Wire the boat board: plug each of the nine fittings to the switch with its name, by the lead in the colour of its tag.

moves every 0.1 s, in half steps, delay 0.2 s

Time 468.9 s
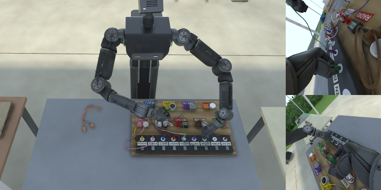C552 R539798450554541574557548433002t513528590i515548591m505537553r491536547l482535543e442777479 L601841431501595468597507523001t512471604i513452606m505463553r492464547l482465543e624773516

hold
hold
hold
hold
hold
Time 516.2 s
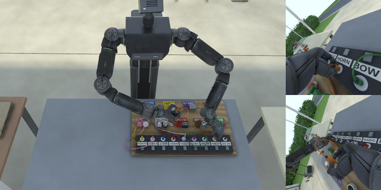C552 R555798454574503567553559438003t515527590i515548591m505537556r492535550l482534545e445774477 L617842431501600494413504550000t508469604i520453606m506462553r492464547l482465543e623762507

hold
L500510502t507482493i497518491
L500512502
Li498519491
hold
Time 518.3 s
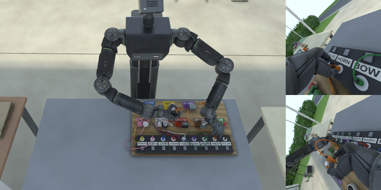C552 R555798454574503567553559438003t515527590i515548591m505537556r492535550l482534545e445774477 L618841431501600494413504550002t510471605i514451606m506463554r492464547l481465544e623762508

Li499491500
Li499496500m499499506r500500502l500500502
Lt500501500m500499504
L498498502i500501500
L498488502r500500502e499490494
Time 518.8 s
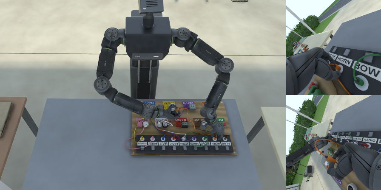C552 R555798454574503567553559438003t515527590i515548591m505537556r492535550l482534545e445774477 L618841431501600494413504550016t513480604i513440605m505464562r492466553l482468549e623762508

L495472503
L489442504
L480414508502504502500m500500499
L463386513501524513500
L447370519501546525500m500500498
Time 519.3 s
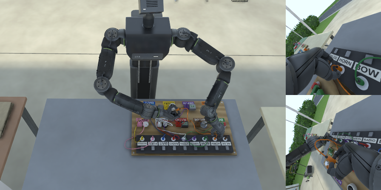C552 R555798454574503567553559439003t515527590i515548591m505537556r492535550l482534545e445774477 L617836431501600494413504550016t513480605i513441605m505463565r492466556l482467550e624760508

L432366524501566533500
L421372526500578539500
L415384527500586539500
L411396526498588538500e523466548
L407406525494590538500
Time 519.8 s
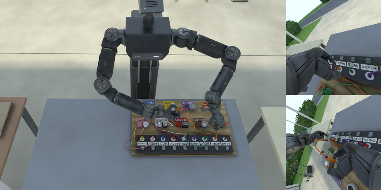C552 R555798454574503567553559438003t515527590i515548591m505537556r492535550l482534545e445774477 L605812435482598498436490576015t513480605i513442605m505463563r492466556l482467550e632751519

L404414527492590537500
L402420528490590537500
L400428528488588538500
L398436530484588539500
L396446529482586539500
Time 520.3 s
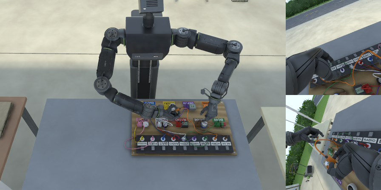C552 R555798454574503567553559439003t515527590i515548591m505537556r492535550l482534545e445774477 L586795440462592513494484598015t513480605i513442605m505463563r492466556l482467550e635746526

Rt499503499i500497499 L400458530479580541500
L406472529480574539500
L423488527482558535500
L440500522486544528500
L460506516490526518500
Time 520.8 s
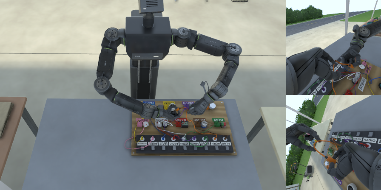C552 R555798454574503567553559438003t514527590i515548592m505537556r492535550l482534545e445774477 L567786446451583527549501587015t513480605i513442605m505463563r492466556l482467550e633748522

L475506511e494506489
L486504507
L493502505
hold
hold
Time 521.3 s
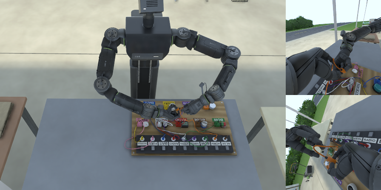C552 R555798454574503567553559438003t514527590i515548592m505537556r492535550l482534545e445774477 L561787448447580530561511579015t513480605i513442605m505463563r492466556l482467550e632751519

hold
L492502507498498500500
L488508510495498497500
L483514513493496496500
L483520515493496496500
L481522514
L481524514496498499500
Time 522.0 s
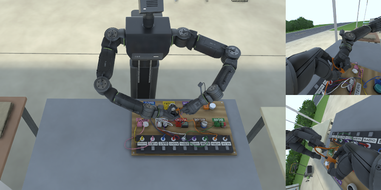C552 R555798454574503567553559438003t514527590i515548592m505537556r492535550l482534545e445774477 L559789449448581528560512579015t513480605i513442605m505463563r492466556l482467550e632751520

L481522512
L484518509
L488514508
hold
L495504505
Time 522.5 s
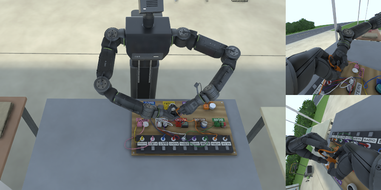C552 R555798454574503567553559438003t514527590i515548592m505537556r492535550l482534545e445774477 L556793451448582525559513579015t513480605i513442605m505463563r492466556l482467550e632752520

hold
hold
hold
Lt500497500i500503500
Lt500495500i500505500
Li500505500
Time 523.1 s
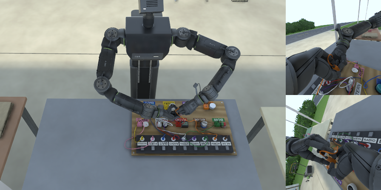C552 R555798454574503567553559438003t514527590i515548592m505537556r492535550l482534545e445774477 L555794451448582525559514579015t513480605i513442605m505463563r492466556l482467550e632752520

Lt500495500i500505500
Lt499496500i500505500
Lt499496500i500505500
Lt500495500i501506500
Lt500500499i501506500
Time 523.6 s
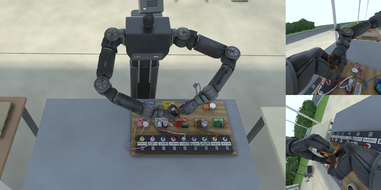C552 R555798454574503567553559438003t514527590i515548592m505537556r492535550l482534545e445774477 L555794451448582525559514579006t513474605i513448606m505463562r492466556l482467550e632752520

Lt500496499i501505499
Lt501490497i502510496m500500498r500500498l500500499
Lt501485496i502514494m500500497l501500498
Lt501485496r500500497
Lm500500497l501499498
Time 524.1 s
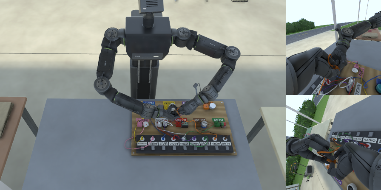C552 R555798454574503567553559438003t514527590i515548592m505537556r492535550l482534545e445774477 L555794451448582525559514579003t513473605i514452606m505463562r492466555l482467550e632752520

Lr500500498l501500498
Lm500500497r500500498
Lr500500498l500500498
hold
Lm500500498r500500498l500500498
hold
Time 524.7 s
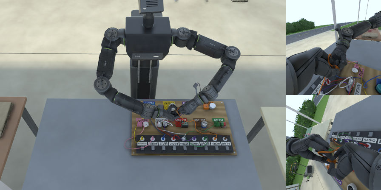C552 R555798454574503567553559438003t514527590i515548592m505537556r492535550l482534545e445774477 L555794451448582525559514579002t513472605i513452606m505463557r492466551l482467545e632752520

hold
Rt500501500i500499500 Lm500500498r500499498l500499499
Rt500499500i500501500
Rt500498500
Rt500498500i500502500 Lm500499498r500499499l500499499
Rt500497500i500503500
Rt500495500i499508499m500500501r500500501l500500501
Rt500496500m500499504l500499502
Rt500498500r500500502
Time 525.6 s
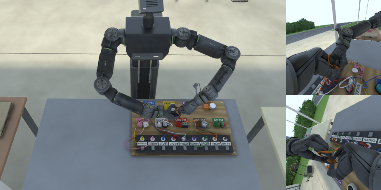C552 R555798454574503567553559438008t513524590i515552592m505537556r492535550l482534546e445774477 L555795451448582525559514579003t512472605i513452606m505462553r492465548l482465543e632752520

Rt501500500i500501500m500500504l500499502
R498498502m500500503r500500502l500499502
R492498498 L502494500
R484498490r500500502 L506488499
R469502483m500500501l500500501 L520474500
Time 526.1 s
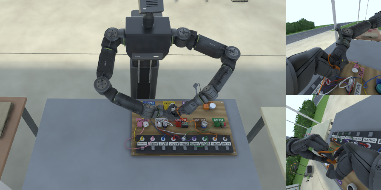C552 R555798454574503567553559438013t514521590i514557591m505537561r492535552l482533548e445774477 L555795451448582525559514579003t512472605i513452606m505462553r492465547l482465543e632752520

R452510476498502498500 L540462504499500496500
R433530480492510488500r500499501 L572462527497498475500
R422548490486518479500 L601474554494496452500
R432556510483524474500 L620496580489494436500
R452552523485524474500r500499501 L628518599485492434500
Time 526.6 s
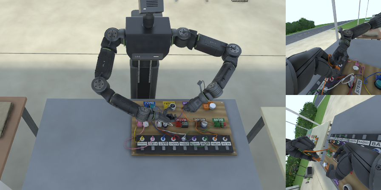C552 R548800450576502565553556436013t514521590i514557592m505537562r492535554l482533550e441776478 L563790453453585524560511580003t512472605i513452606m505462553r492465547l482465543e634750524

R476538528488518481500 L631538607482492441500
R495524525492512488500 L630556611480492451500
R502512519 L626572610479496465500e498474655
L620586609479498475500e485476648
R501502506500500498500 L611602605484500487500e480482623
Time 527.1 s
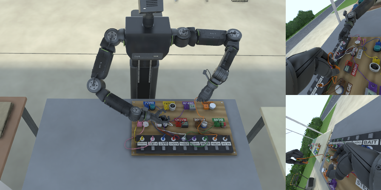C552 R541809453584497555551543425013t514521590i514557592m505537562r492534555l482533550e432789490 L589796472488599512556497583003t512472605i513452606m505462553r492465547l482465543e639743549

L600614599489502492500e481492592
L585626583e488502547
L568628567
L545616546500500498500
L526594530
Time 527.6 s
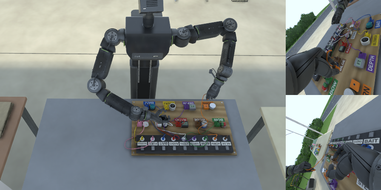C552 R542809454584496554551542425013t514521590i514557592m505537562r492534555l482533550e432791491 L610817490496600503556500583003t512472605i513452606m505462553r492465547l482465543e635740572

L511564517
L502538509
hold
hold
R498498502
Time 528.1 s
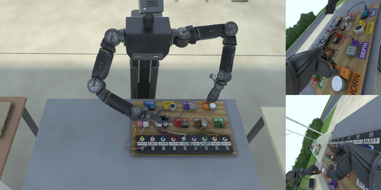C552 R542809453584496554551542425013t514521590i514557592m505537562r492534555l482533550e432791491 L615833495496600503556500583003t512472605i513452606m505462553r492465547l482465543e636743569

hold
hold
L497508504
L497518504498500500500
L497526504
L498530502498500502500
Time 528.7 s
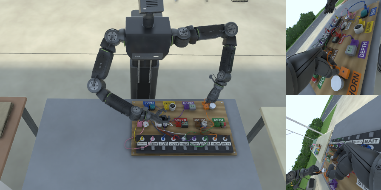C552 R542809453584496554551542425013t514521590i514557592m505537562r492534555l482533550e432791491 L614834495496600503556499583003t512472605i513452606m505462553r492465547l482465543e636743568

L500530502
L500526502
L499522504
L498518502
L498514502
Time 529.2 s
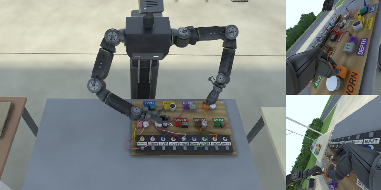C552 R542809453584496554551542425013t514521590i514557592m505537562r492534555l482533550e432791491 L614840495495600502556501583003t512472605i513452606m505462553r492465547l482465543e637745566

L498512502
hold
L500506502
hold
hold
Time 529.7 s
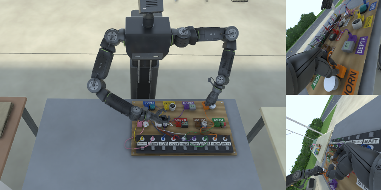C552 R541809453584496554551542425013t514521590i514557592m505537562r492534555l482533550e432791491 L614842495495600502556501583003t512472605i513452606m505462553r492465547l482465543e637746564

hold
L497506504t502484494i503515494r499499499
L497512504t502481493i503518492
L498516502t502480493i503519492
L500516502t503481493
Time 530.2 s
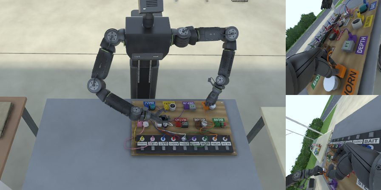C552 R542809453584496554551542425013t514521590i514557592m505537562r492534555l482533550e433791491 L614843495495600502556501583002t512472605i514452606m505462552r492464547l482465543e637747563

Lt506482493i500519491
L499510504
Lt509482494i501519492
Lt506482494
hold
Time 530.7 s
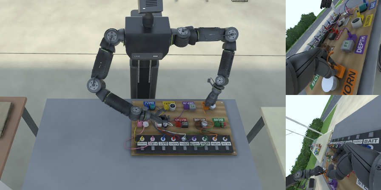C552 R541809454584496554551542425013t514521590i514557592m505537562r492534555l482533550e433791491 L614844495495600502556501583001t508471604i513453605m505462552r491464547l482465543e638747562

hold
L502512502t507480493i504520491
L502514502
L502514502
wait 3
L502504502t507482494i503518492
L502494502t507483495i503516493
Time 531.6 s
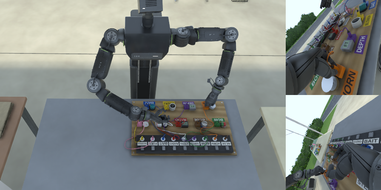C552 R541809454584496554551542425013t514521590i514557592m505537562r492534555l482533550e433791491 L614844495496600502556501583001t507471604i513453605m505462552r491464547l482465543e638747562

L502494502t506484495i502515494
Lt506486496
Li500514494
hold
Lt506486496
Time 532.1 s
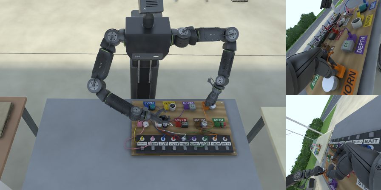C552 R542809453584496554551542425013t514521590i514557592m505537562r492534555l482533550e433791490 L614844495495600502556501583001t508471604i513452606m505462552r491464547l482465543e638747563

Li503514495
Lt506487496
Lt505492498i501508497m500501502r500500501l500500501
Lt504502500i499498499m500501505r500501503l500501503
Lt504508500i498491499m500502507r500502507l501502506
Lt504509500i498490499m500501505r500501504l500501504
Lt502508500i498490500
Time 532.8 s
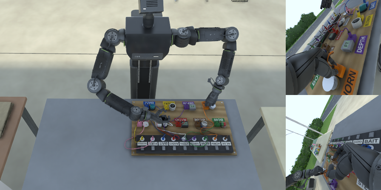C552 R542809453584496554551542425013t514521590i514557592m505537562r492534555l482533550e432791490 L614844495495600502556501583003t509472604i514450606m505463555r491465549l482466544e637747563

Lt501504500i499495500m500500502r500500502l500500501
Lt500501500i500499500
L498496502m500500502l501500501
L498484502i500501500m500500502r500500501l501500501e502490500
L498466502m500500502r500500501l500500501
L498428502l500500501
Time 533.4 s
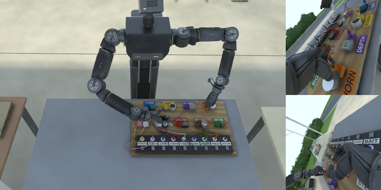C552 R542809453584496554551542425013t514521590i514557592m505537562r492534555l482533550e432791491 L614844495495600502556501583015t513480604i513440605m505464560r491466554l482467548e637747563

L500392502502498498500l500500501
L502362502504492499500r500501501
L504350501507486497500
L506366501507484497500
L506394501505484495500
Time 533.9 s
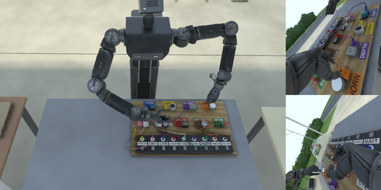C552 R542809453584496554551542425013t514521590i514557592m505537562r492534555l482533550e432791491 L614829495495600503555500583015t513480604i513441605m505464562r491466555l482467550e636740570

L506430501503488496500
L504458501501492496500
hold
L500490502
hold
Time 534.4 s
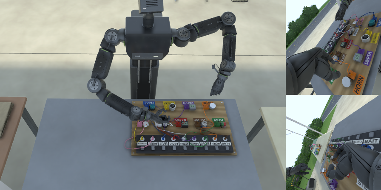C552 R542809453584496554551542425013t514521590i514557592m505537562r492534555l482533550e433791491 L616810495498600505547496588015t513480604i513441605m505464562r491466556l482467550e632733579

hold
hold
hold
hold
hold
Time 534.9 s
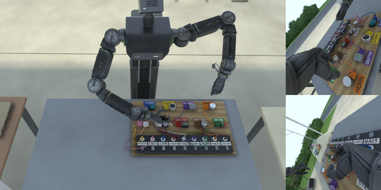C552 R542809453584496554551542425013t514521590i514557592m505537562r492534555l482533550e433790491 L616809495498600506547496588015t513480604i513441605m505464562r491466556l482467550e632733579

hold
hold
hold
hold
hold
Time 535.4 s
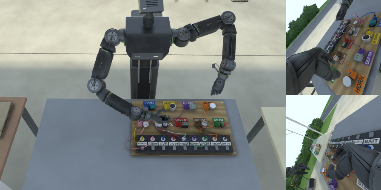C552 R542809453584496554551542425013t514521590i514557592m505537562r492534555l482533550e433790491 L616809495498600506547496588015t513480604i513441605m505464562r491466556l482467550e632733579

done
